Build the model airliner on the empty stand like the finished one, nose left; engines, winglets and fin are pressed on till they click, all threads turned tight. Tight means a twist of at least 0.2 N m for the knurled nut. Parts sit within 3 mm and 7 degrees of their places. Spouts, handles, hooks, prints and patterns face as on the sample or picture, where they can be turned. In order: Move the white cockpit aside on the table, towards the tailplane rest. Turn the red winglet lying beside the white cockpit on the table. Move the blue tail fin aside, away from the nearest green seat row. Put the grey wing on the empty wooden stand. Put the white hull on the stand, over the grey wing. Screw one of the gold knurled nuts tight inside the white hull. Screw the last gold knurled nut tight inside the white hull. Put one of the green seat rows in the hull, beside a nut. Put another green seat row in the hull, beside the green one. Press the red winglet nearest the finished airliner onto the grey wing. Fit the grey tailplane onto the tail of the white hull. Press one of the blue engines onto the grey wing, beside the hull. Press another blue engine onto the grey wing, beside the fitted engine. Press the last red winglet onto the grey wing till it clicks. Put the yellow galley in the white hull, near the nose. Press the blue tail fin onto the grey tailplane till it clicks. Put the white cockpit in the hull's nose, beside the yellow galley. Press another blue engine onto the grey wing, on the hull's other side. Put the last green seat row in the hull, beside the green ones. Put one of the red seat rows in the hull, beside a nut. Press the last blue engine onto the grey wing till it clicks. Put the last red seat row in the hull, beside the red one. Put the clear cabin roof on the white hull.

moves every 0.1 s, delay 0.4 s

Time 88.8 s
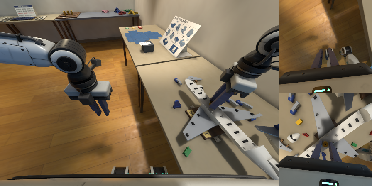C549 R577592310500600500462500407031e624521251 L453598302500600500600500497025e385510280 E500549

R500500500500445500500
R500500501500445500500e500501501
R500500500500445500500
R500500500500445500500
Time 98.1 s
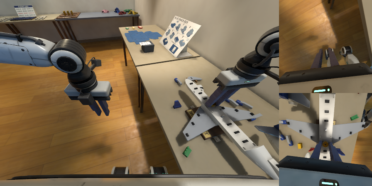C549 R577593310500600500401500483028e625526252 L453598302500600500600500497025e385510280 E500549

R500500500500519500500
R500500500500541500500e499496500
R500500500500553500500
R500500500500555500500
R500500500500555500500
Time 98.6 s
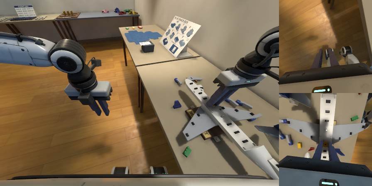C549 R577593310500600500401500488022e625526252 L453598302500600500600500497025e385510280 E500549

R500500500500555500500e500496499
R500500500500555500500
R500500500500555500500
R500500500500555500500
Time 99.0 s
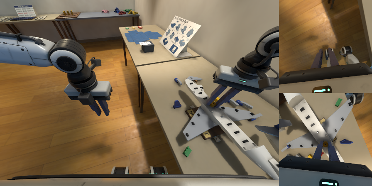C549 R577592310500600500421500562022e625525252 L453598302500600500600500497025e385510279 E500549

R500500500500555500500e501498498
R500500500500556500500
R500500500500556500500
R500500500500555500500e501498498
